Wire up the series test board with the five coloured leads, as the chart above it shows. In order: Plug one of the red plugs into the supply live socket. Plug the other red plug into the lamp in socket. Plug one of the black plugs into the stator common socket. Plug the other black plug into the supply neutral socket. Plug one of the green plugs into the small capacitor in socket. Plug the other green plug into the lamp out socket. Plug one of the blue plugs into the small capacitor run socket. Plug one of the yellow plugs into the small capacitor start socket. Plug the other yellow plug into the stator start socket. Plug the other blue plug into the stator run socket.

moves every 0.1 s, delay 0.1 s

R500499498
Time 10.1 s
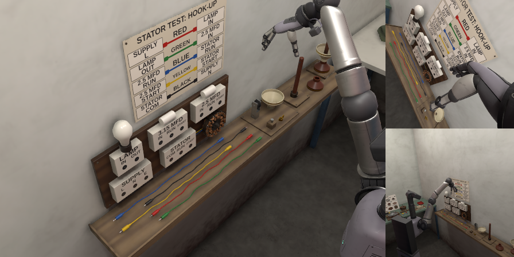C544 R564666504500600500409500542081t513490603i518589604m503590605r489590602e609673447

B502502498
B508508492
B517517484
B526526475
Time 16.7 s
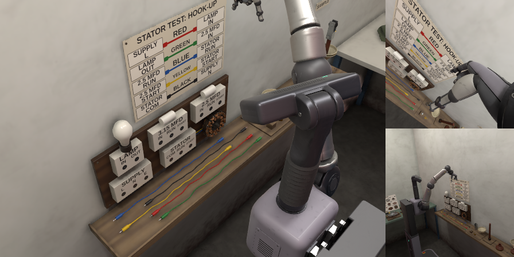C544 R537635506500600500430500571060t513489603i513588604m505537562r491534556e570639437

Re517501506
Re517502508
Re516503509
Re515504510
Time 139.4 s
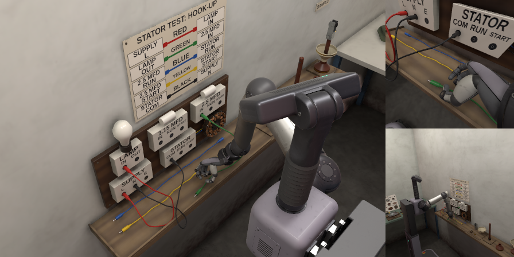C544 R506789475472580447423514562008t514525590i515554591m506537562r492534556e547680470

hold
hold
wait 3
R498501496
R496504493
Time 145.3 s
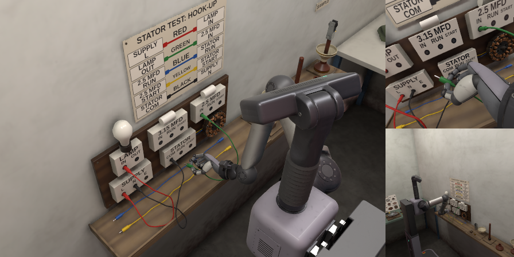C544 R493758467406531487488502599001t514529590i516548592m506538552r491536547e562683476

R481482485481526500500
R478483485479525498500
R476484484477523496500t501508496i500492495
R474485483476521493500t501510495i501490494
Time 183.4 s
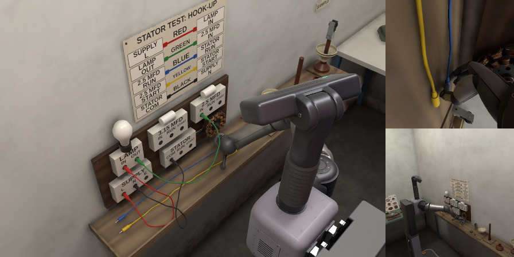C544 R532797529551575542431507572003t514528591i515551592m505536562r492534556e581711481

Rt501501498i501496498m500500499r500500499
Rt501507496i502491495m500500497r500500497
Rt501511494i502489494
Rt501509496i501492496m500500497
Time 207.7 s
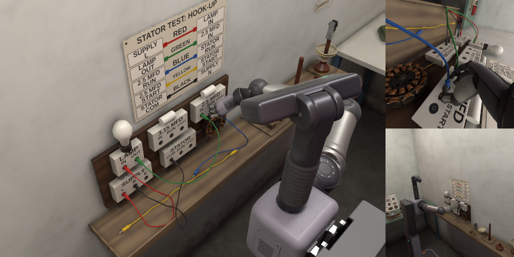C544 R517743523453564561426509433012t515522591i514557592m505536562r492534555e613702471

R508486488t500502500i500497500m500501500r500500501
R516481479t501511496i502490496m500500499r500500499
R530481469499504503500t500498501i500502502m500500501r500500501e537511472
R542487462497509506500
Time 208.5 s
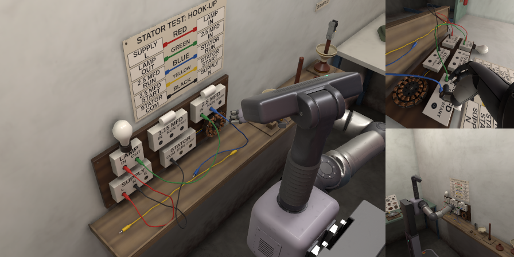C544 R538739505457562566414494450008t515525591i515554591m505536563r492534556e637707448

R522543479496531506500e490406495
R516551483496534504500e477422513
R512558485496536502500e471448528
R511566488496538500500
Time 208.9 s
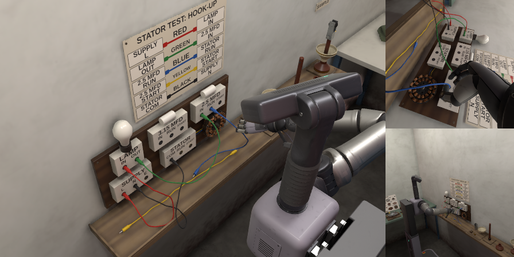C544 R543749500470561573405485473008t515525591i515554591m505536563r492534556e635687447

R510569492495539498500
R507562497495537498500
R501552501494535498500
R496544506493533496500
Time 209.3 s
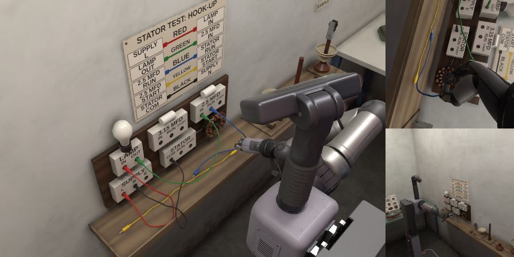C544 R546770499503566575403485517008t515525591i515554591m505536563r492534556e627698460

R490538511491532495500
R485533518490531494500
R482531522489530494500
R477527526490526494500e457555512
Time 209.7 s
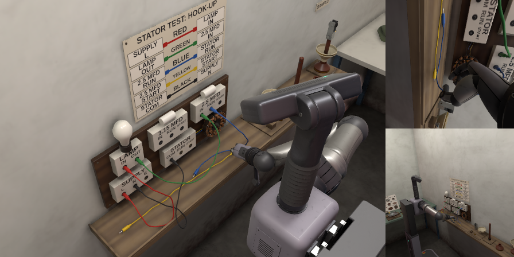C544 R544782503530572563413493549008t515525591i515554591m505536563r492534556e621715465

R475522528492522496500e456546509
R477515523494514497500e465533505
R483509516497508499500
hold
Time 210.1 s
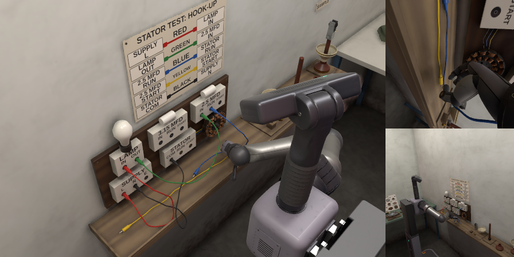C544 R537789511547575547427503568008t515525591i515554591m505536563r492534556e606731469

R496501502500501500500
hold
hold
hold
hold
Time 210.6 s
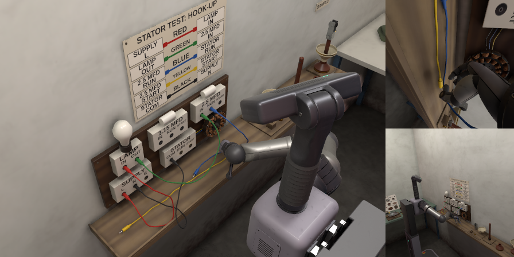C544 R535790512548575545428504569008t515525591i515554591m505536563r492534556e603734469

hold
R499501501
R498503502500501500500
R495507504
R493510505500502500500
R492512504
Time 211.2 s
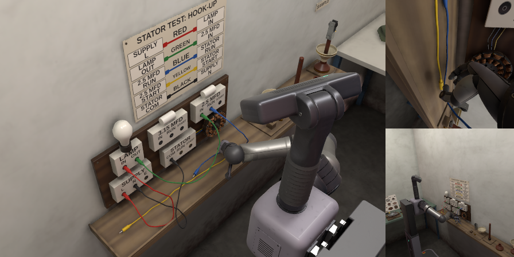C544 R534792514548575545429504570008t515525591i515554591m505536563r492534556e601735469

R494513504
R499512504
R504509505
R508505506
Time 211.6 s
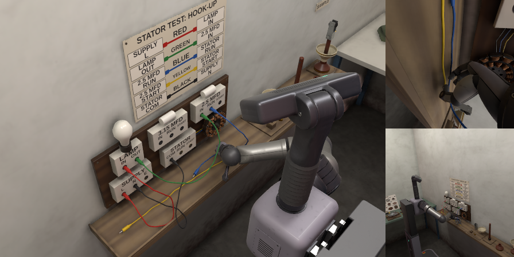C544 R533796515549575544429504571008t515525591i515554591m505536563r492534556e599737469

R510502507
R510500508
R509500507
R507500505
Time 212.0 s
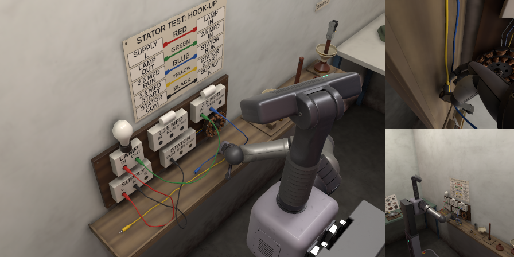C544 R537797518548575544429504571008t515525591i515554591m505536563r492534556e601735469

R504500503
R502500501
hold
hold
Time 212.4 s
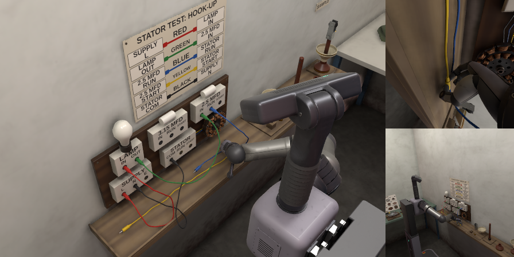C544 R538797519548575544429504571008t515525591i515554591m505536563r492534556e602735469

hold
Rt500505500i500496501
hold
Ri501495500
Ri501494500
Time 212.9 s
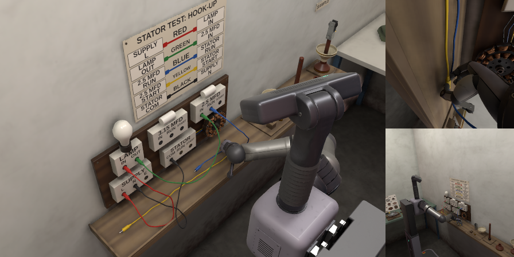C544 R538797519548575544429504571003t515529591i515551592m505536563r492534556e602735469

Rt500497499i500499499
Rt501502498i501494497m500500499r500500499
Rt501509495i502490494m500500497r500500497
Rt502513494i503487493
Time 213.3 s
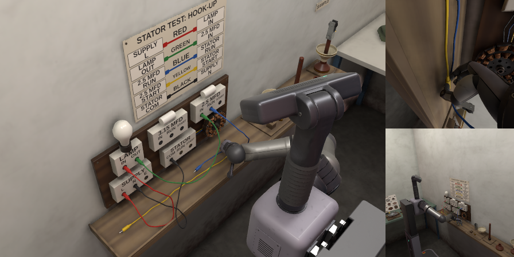C544 R538797519548575544429504571002t515528590i515549591m505536561r492534555e602735469

Rt501511495i502489495m500500497
Rt501512494i502488494m500500497r500500498
Rt501513493r500500498
Ri502487492m500500497r500500498
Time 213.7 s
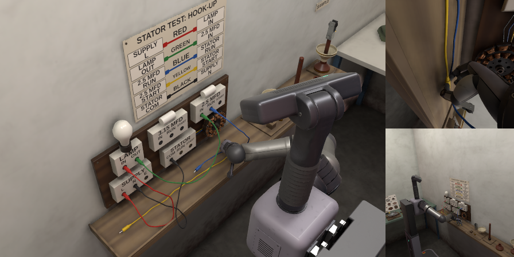C544 R538797520548575545430503571001t515529590i518548592m506536558r492534552e602734469

Rr500500498
hold
Ri501487492m500500498r500500498
hold
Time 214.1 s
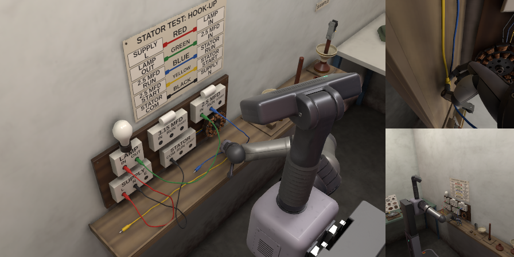C544 R538797519548575545429503571001t513528590i516548592m506536555r492534550e602735469

hold
R500499499t503515492i502486491m500501498r500501498
R499498497t503516492i502485490
R498494493i503484490e501502499
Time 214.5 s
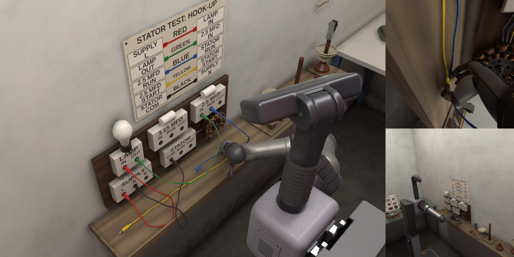C544 R538797519548575544429504571002t513529590i516548592m506537553r492535548e602734469

R498491488t503514492i503485491r500501499
R506489480500499500500t502510495i501489494m500501499
R516488473501497500500t502508496i502491495
R526490468500495500500
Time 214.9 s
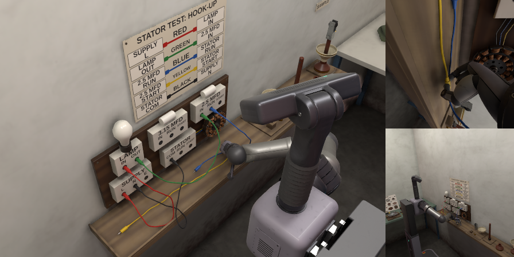C544 R539794513548575545429504570003t514528591i515548592m506538552r492536547e606733469

R530490466500495500500
R530491468500495500500t502509496m500500501
R526492471500495500500t502511495i502489494
R520495478t502513494i502488493
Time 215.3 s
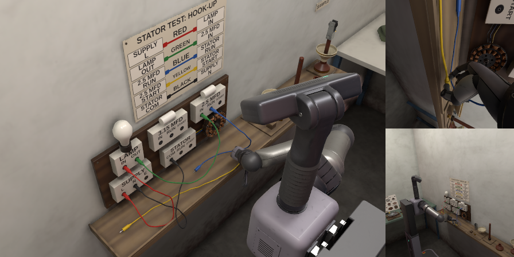C544 R548791504545575548425503566003t514528591i516548592m506538552r492536547e613726467

R513496485t501509496i501492495
R507498492500499499500
hold
hold
